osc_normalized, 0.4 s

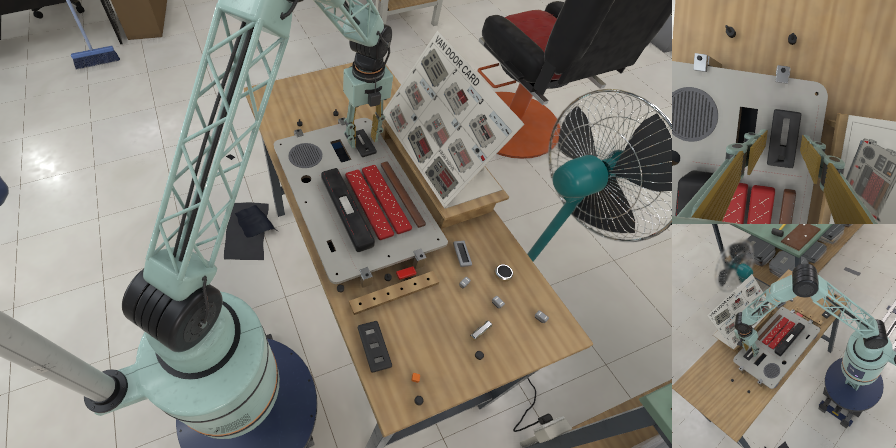R 498 -619 83, -1 0 -100, 0 -100 0, 66. Base. Camera -403 -177 1036, 53 -20 -82, -36 -93 0

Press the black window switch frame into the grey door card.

[0.000, -0.002, 0.126, 0.000, 0.000, 0.000, 0.15, 0.000, 0.000, 0.000]
